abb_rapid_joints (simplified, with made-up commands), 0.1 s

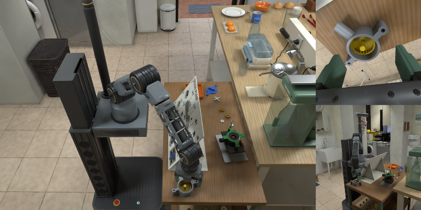R joints 51 42 91 0 47 -126, 383 -396 970, 1 -1 -100, 97 -25 1, 88. Torso joints 585. Base. Camera 301 -969 1964, -4 72 -69, 100 2 -4
MoveAbsJ [50.8,41.9,90.6,0.0,46.7,-126.0], v10, fine, tool0;
g_MoveTo 88.0;
Set_torso [585.3];
Set_base [0.0,0.0,0.0];

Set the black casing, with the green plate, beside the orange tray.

MoveAbsJ [46.4,43.2,82.0,0.1,54.0,-130.6], v400, fine, tool0;
